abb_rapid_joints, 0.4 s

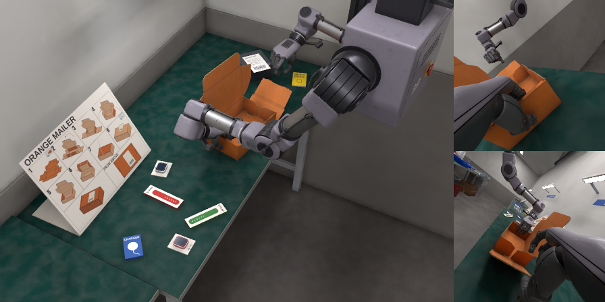R joints 14 30 81 88 -89 -81, 470 -295 907, 6 37 -93, 16 91 37, 29, tips 16 16 108, 24 77 109, 5 44 75, -11 40 66, -27 37 60. L joints 26 -6 60 43 -94 -99, 479 74 815, -4 -21 -98, 21 96 -21, 4, tips 15 -40 123, 22 -60 125, 5 -58 124, -12 -56 122, -30 -56 109. Torso joints 551. Base. Camera -282 1145 2112, 40 -58 -71, -82 -57 0
T_ROB_R: MoveAbsJ [14.2,29.8,81.4,87.5,-88.6,-81.2], vmax, fine, tool0;
T_ROB_R: g_MoveTo 29.2;
T_ROB_R: Set_thumb [15.8,16.0,108.1];
T_ROB_R: Set_index [23.6,76.8,109.5];
T_ROB_R: Set_middle [5.0,43.6,74.5];
T_ROB_R: Set_ring [-11.3,39.7,65.9];
T_ROB_R: Set_little [-27.0,37.2,59.9];
T_ROB_L: MoveAbsJ [26.0,-6.0,60.5,43.1,-94.4,-99.0], vmax, fine, tool0;
T_ROB_L: g_MoveTo 3.5;
T_ROB_L: Set_thumb [15.5,-40.3,122.9];
T_ROB_L: Set_index [21.6,-59.8,124.8];
T_ROB_L: Set_middle [5.0,-57.8,124.5];
T_ROB_L: Set_ring [-11.6,-56.3,121.6];
T_ROB_L: Set_little [-30.0,-56.1,109.0];
Set_torso [551.4];
Set_base [0.0,0.0,0.0];

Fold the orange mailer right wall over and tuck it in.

T_ROB_R: MoveAbsJ [21.0,33.9,57.8,96.5,-99.1,-101.0], vmax, fine, tool0;
T_ROB_R: Set_thumb [15.9,16.1,108.1];
T_ROB_R: Set_index [23.6,76.9,109.5];
T_ROB_R: Set_middle [5.0,43.6,74.7];
T_ROB_R: Set_ring [-11.3,39.9,65.3];
T_ROB_L: MoveAbsJ [25.8,-5.9,59.6,43.0,-93.8,-99.4], vmax, fine, tool0;
T_ROB_L: g_MoveTo 0.0;
T_ROB_L: Set_thumb [17.2,-63.3,112.8];
T_ROB_L: Set_index [20.6,-43.4,118.0];
T_ROB_L: Set_middle [5.0,-48.9,120.6];
T_ROB_L: Set_ring [-11.5,-52.2,119.9];
T_ROB_L: Set_little [-28.8,-55.4,108.7];
Set_base [0.1,-0.1,0.0];
